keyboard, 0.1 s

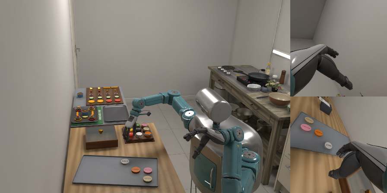R -69 942 1595, 0 100 0, -56 0 -83, 60, tips 15 9 125, 24 84 125, 7 84 125. L 195 591 931, -76 46 -47, 38 89 27, 96, tips 15 12 123, 21 -106 124, 4 -106 125. Base. Camera 1059, 1 38 92, 100 -3 0

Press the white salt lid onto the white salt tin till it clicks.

R> a5 f3 s23
